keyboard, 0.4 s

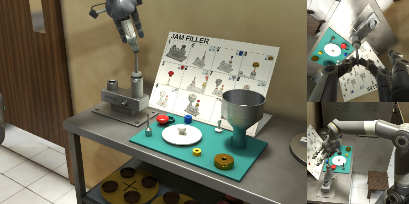R -65 291 1102, 26 96 11, -12 -8 99, 4, tips 0 -15 175, 30 95 177, 0 12 177, -30 95 176. Base. Camera 562, 0 41 91, 100 1 0

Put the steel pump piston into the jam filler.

> a1 f5 x4
